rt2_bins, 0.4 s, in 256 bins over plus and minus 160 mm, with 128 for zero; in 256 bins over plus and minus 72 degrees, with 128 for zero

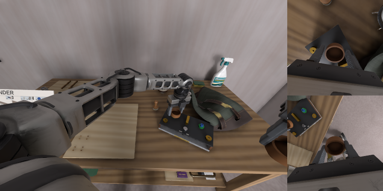R 343 -165 1100, 0 0 -100, -34 -94 0, 57. L 565 90 870, 0 1 -100, 72 -70 -1, 67. Base. Head 30 38. Camera 115 43 1316, 68 40 -62, 50 -87 0

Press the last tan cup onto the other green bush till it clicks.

0 138 133 120 129 128 124 146 121 130 163 128 128 128 101 128 128 128 128 128
